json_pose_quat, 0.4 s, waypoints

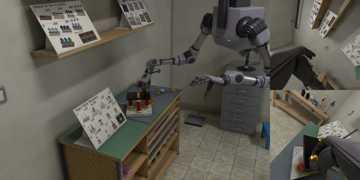R 496 -379 185, 0 1 -100, 78 63 1, 18, tips 14 30 124, 22 64 126, 5 62 125, -12 42 56, -28 40 51. L 420 286 427, 76 4 -65, -65 20 -73, 96, tips 15 12 123, 26 -105 124, 5 -106 125, -16 -106 122, -40 -102 103. Base. Camera 1111 1415 975, -25 -89 -38, -96 29 -4
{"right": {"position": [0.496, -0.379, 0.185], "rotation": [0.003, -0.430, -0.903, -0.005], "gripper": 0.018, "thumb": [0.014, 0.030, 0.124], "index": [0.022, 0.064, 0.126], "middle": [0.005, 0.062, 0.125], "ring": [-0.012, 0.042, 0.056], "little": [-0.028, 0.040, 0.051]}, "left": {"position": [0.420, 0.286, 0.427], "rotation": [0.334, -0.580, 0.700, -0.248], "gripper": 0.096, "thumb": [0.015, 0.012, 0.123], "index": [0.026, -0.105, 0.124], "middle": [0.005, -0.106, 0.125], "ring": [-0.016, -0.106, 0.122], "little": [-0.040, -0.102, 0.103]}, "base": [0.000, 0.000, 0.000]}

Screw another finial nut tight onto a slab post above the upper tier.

{"right": {"position": [0.497, -0.379, 0.184], "rotation": [0.004, -0.720, -0.694, -0.003], "gripper": 0.003, "thumb": [0.018, 0.058, 0.113], "index": [0.021, 0.046, 0.119], "middle": [0.005, 0.050, 0.120], "ring": [-0.012, 0.043, 0.056], "little": [-0.028, 0.040, 0.050]}}
